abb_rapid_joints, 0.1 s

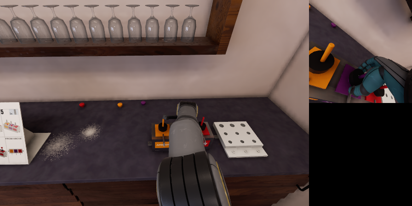R joints 98 -23 92 118 22 28 6, 492 3 140, -1 0 -100, 94 -34 -1, 50, tips 13 8 104, 18 70 105, 3 70 106. Torso joints 577. Base. Camera 25 156 661, 78 -3 -63, -4 -100 0
MoveAbsJ [97.5,-23.1,92.3,117.6,21.8,27.8,6.0], vmax, fine, tool0;
g_MoveTo 49.5;
Set_thumb [12.6,8.2,104.4];
Set_index [18.2,70.2,105.4];
Set_middle [3.4,70.5,105.6];
Set_torso [577.5];
Set_base [0.0,0.0,0.0];

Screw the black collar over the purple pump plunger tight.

MoveAbsJ [121.2,-6.2,114.3,117.9,32.4,26.9,-39.3], vmax, fine, tool0;
g_MoveTo 50.0;
Set_thumb [12.3,8.4,104.4];
Set_index [18.2,70.0,105.4];
Set_middle [3.5,70.4,105.7];
Set_base [-0.1,-0.1,0.0];
